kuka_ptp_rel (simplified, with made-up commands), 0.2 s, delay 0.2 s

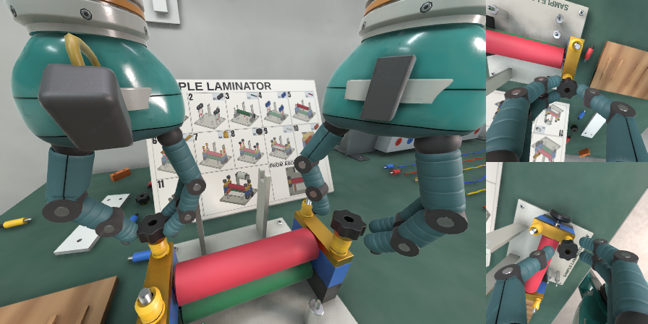R joints 115 55 -105 128 98 -62 -135, 327 -107 146, 0 -1 -100, -71 -71 1, 35, tips 0 -27 146, 12 25 147, -12 25 147. L joints 84 50 -69 128 -93 92 -147, 323 90 142, 0 1 -100, -47 89 1, 19, tips 0 21 145, 12 -15 146, -12 -15 146. Torso joints 481. Base. Head 0 26. Camera 201 0 267, 90 0 -44, 0 -100 0

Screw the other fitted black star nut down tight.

R: PTP_REL {A1 -0.07, A2 0.09, A3 0.10, A4 -0.05, A5 0.17, A6 -0.04, A7 -0.78}
R: GRIP(18.3)
R: SET_thumb({thumb_x 0.0, thumb_y 1.6, thumb_z 0.0})
R: SET_index({index_x 0.0, index_y -3.9, index_z 0.0})
R: SET_middle({middle_x 0.0, middle_y -3.9, middle_z 0.0})
L: GRIP(4.0)
